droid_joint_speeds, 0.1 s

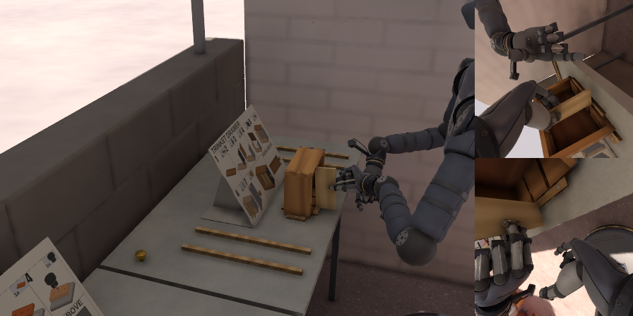R joints 4 34 -37 113 72 -58 91, 340 5 64, -30 95 -5, 43 8 -90, 54, tips 15 0 125, 15 94 125, 6 44 74, -10 40 66, -21 39 60. L joints 23 41 -71 123 -27 -37 -15, 455 29 102, 95 -2 -32, 4 100 6, 3, tips 16 -38 124, 24 -56 125, 5 -55 125, -10 -43 56, -21 -39 53. Torso joints 776. Base. Camera 204 1506 946, 33 -83 -45, -93 -36 -3

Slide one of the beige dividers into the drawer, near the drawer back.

[0.00, 0.00, 0.00, 0.00, 0.00, 0.00, 0.00, 0.43, 0.000, 0.000, 0.000, 0.000, 0.000, 0.000, 0.000, 0.000, 0.000, 0.000, 0.000, 0.000, 0.000, 0.000, 0.000, 0.07, 0.04, -0.06, -0.01, 0.04, 0.05, -0.07, 1.00, 0.000, 0.000, 0.000, 0.000, 0.000, 0.000, 0.000, 0.000, 0.000, 0.000, 0.000, 0.000, 0.000, 0.000, 0.000, 0.000, 0.000, 0.000, 0.00]
